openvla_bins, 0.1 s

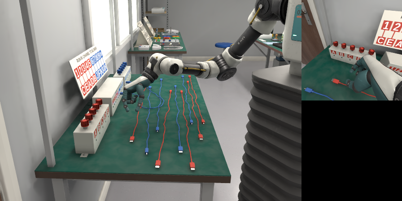R -73 32 1069, -2 98 -19, -100 -1 7, 11, tips 15 28 124, 15 65 126, 6 44 74, -10 40 66, -21 39 60. Base. Camera 507, -1 -94 -35

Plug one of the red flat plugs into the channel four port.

128 133 125 128 128 128 29 128 128 128 128 128 128 128 128 128 128 128 128 128 128 128 128 128 128
